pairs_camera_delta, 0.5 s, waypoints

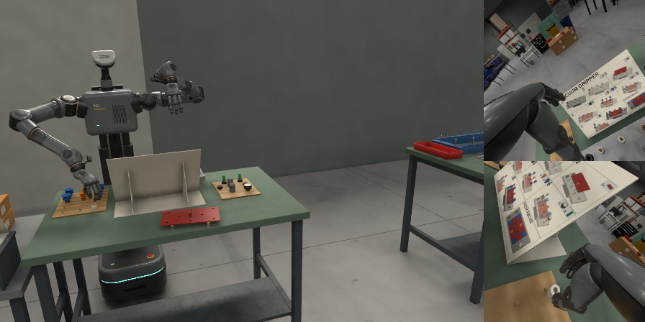R -693 167 1670, 5 96 29, 82 13 -56, 38, tips 17 19 124, 26 74 124, 6 74 124, -13 40 66. L -355 -261 1819, 4 96 29, -34 -26 90, 96, tips 17 13 122, 29 -106 123, 6 -107 125, -18 -107 121. Base. Camera 692, -4 -96 -29

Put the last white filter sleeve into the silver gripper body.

R: position x=+1 y=+44 z=+9 rotation rx=-0.2 ry=+0.1 rz=+0.0 grip=-1 thumb thumb_x=+0 thumb_y=+0 thumb_z=+0 index index_x=+0 index_y=-1 index_z=+0 middle middle_x=+0 middle_y=+0 middle_z=+0 ring ring_x=+0 ring_y=+0 ring_z=+0 | L: position x=+0 y=+0 z=+0
